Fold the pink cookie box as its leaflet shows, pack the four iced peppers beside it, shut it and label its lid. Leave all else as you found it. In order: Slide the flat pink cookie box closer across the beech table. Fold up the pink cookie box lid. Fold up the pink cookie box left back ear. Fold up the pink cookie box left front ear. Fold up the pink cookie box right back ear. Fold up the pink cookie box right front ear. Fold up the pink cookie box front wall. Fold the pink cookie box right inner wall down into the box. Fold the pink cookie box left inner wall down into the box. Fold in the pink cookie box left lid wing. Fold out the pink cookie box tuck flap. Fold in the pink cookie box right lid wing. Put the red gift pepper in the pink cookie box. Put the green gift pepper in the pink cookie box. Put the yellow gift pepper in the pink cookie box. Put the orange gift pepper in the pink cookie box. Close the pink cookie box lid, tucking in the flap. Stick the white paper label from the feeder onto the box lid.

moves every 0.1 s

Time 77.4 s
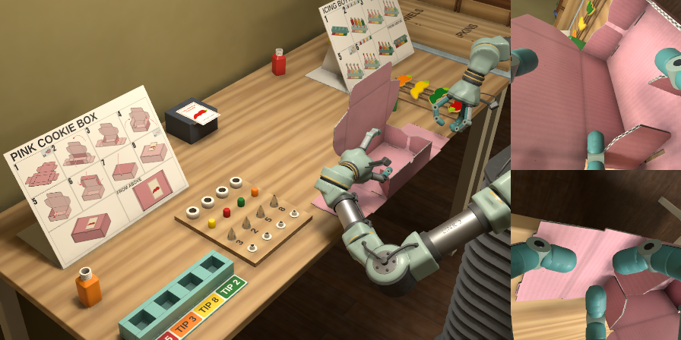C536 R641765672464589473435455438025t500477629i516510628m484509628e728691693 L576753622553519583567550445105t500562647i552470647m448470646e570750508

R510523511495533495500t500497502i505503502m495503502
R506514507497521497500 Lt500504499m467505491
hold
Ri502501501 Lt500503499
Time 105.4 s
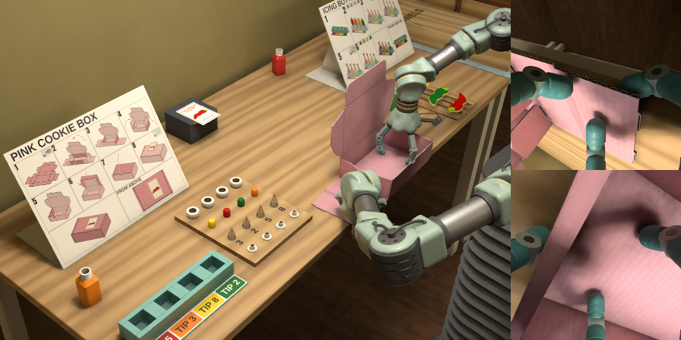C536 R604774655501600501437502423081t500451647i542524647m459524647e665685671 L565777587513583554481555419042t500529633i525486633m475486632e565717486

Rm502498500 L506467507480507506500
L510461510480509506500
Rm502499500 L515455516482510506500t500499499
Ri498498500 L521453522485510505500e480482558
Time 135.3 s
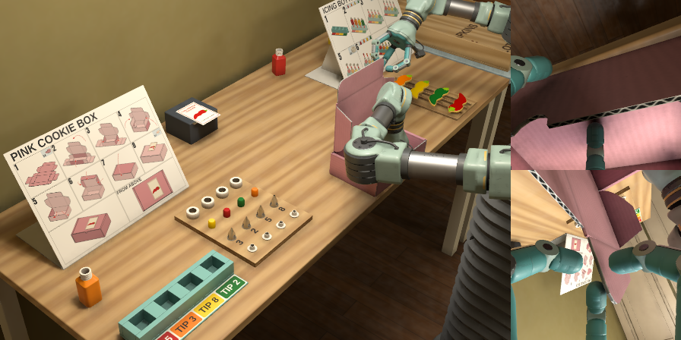C536 R585717675446561442504433425025t500479632i518510633m483510632e682689683 L591774629507600501446505416081t500549646i542476646m459476647e561716563

R495498491512491511500
R499497495514489513500 Lt500497501m491500501
R501497497515488514500
R501497497515488515500
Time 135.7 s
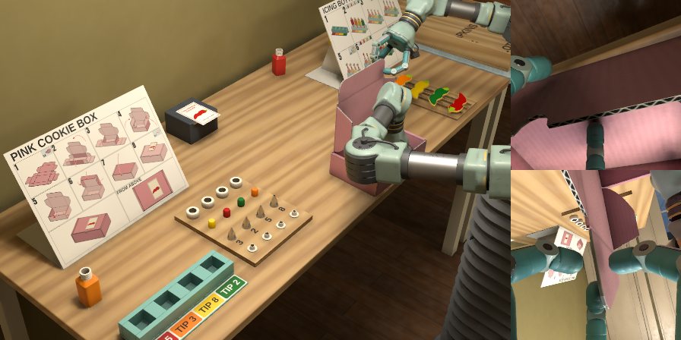C536 R584716672444562445521447418025t500479632i518510633m483510632e684689684 L591774629507600501446504416081t500549647i542476646m459476647e561716563

R501497496515488515500 Lm490500501
R501497496515488515500
R501498496515488514500 Lt500496500
R500498496515487514500
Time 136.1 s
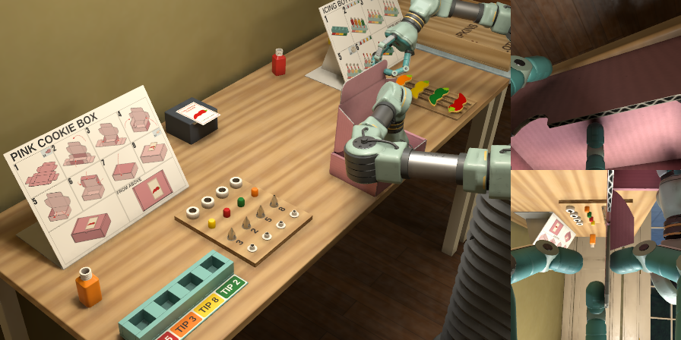C536 R584716671441562448541467415025t500479632i518511633m482510632e687690685 L591774629507600500446504416081t500549647i542476646m459476647e561716563

R500498496515487514500 Lm489499501
R500498496515488514500
R501499496516489514500
R501500495516489515500i499497499
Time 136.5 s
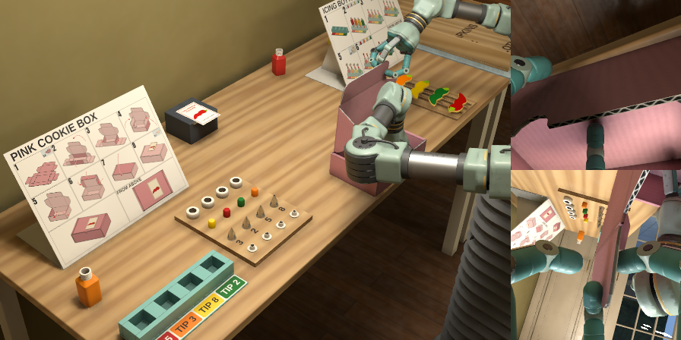C536 R584715671438561450556489418027t500479632i519514633m482508632e689691687 L591774629507600500446504416081t500549647i542476646m459476647e561716563

R502501495517490515500i498495499m501504501 Lm488499500
R502502495517490515500
R502502495517490514500m501505501
R501503495518490514500i497492498 Lm492500501
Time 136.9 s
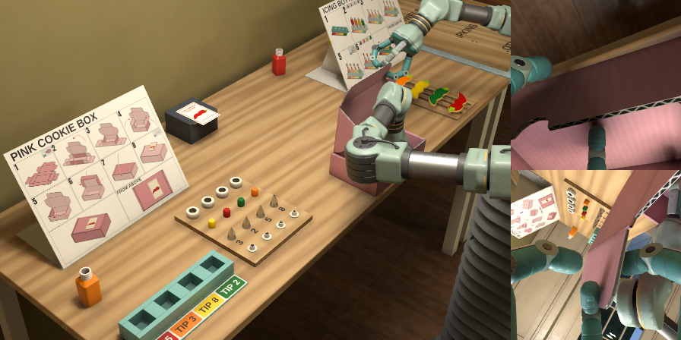C536 R585715669434559454565514425028t500479632i518516633m480506632e693692688 L591774628507600500446504416083t500548647i542476646m454475646e561716563

R501504495518490514500 Lt500498500m494500501
R501506495518489514500i497491498m503509501 Lm496500501
R501507495518489513500i497490497m504510501 Lm498501501
R501507496519488513500i497489497m504511501 Li498501500m499499501
